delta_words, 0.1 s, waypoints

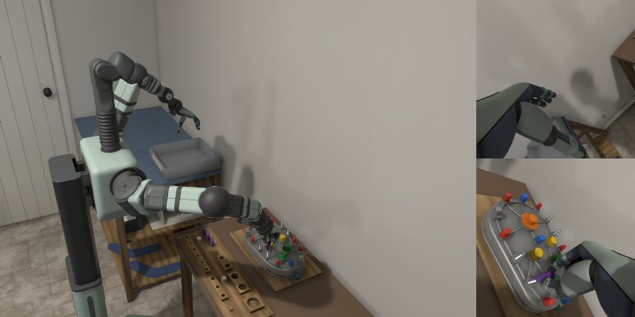R 143 987 1174, -1 100 0, 68 1 74, 3, tips 13 27 104, 14 48 105, 6 38 54, -9 35 48. L -211 762 1704, 0 100 0, -89 0 -46, 81, tips 13 10 103, 18 -89 104, 3 -89 105, -11 -90 102. Base. Camera 1108, 1 47 88, 100 -3 0

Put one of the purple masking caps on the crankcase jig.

R down 4 near 2 close 3t501507498i501494498m500499501r500500501 L right 0 tipaway 0 B500500500
